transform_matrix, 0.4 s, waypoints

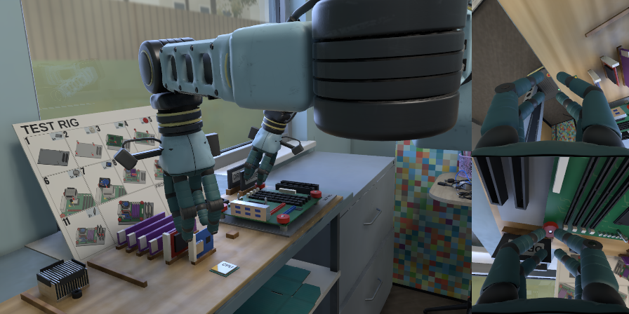R 516 -46 69, 36 8 -93, -22 97 0, 11, tips 19 -14 131, 19 13 131, -19 14 131, -19 -13 131. L 340 400 134, -5 -5 -100, 85 -53 -1, 18, tips 18 17 131, 19 -17 131, -19 -17 131, -19 17 131. Base. Camera -4 783 342, 56 -80 -22, -82 -56 -5
right matrix: -0.905 -0.223 0.361 0.516 -0.209 0.975 0.079 -0.046 -0.370 -0.004 -0.929 0.069; gripper: 0.011; thumb: 0.019 -0.014 0.131; index: 0.019 0.013 0.131; middle: -0.019 0.014 0.131; ring: -0.019 -0.013 0.131
left matrix: 0.526 0.849 -0.048 0.340 0.848 -0.528 -0.052 0.400 -0.069 -0.013 -0.998 0.134; gripper: 0.018; thumb: 0.018 0.017 0.131; index: 0.019 -0.017 0.131; middle: -0.019 -0.017 0.131; ring: -0.019 0.017 0.131
base: 0.000 0.000 0.000

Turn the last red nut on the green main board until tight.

right matrix: -0.685 -0.675 0.274 0.516 -0.629 0.738 0.245 -0.040 -0.368 -0.005 -0.930 0.072; gripper: 0.020; thumb: 0.018 -0.016 0.130; index: 0.019 0.019 0.132; middle: -0.019 0.016 0.131; ring: -0.019 -0.015 0.131
left matrix: 0.526 0.849 -0.049 0.341 0.848 -0.528 -0.052 0.400 -0.070 -0.014 -0.997 0.134; thumb: 0.019 0.016 0.131; index: 0.019 -0.018 0.132
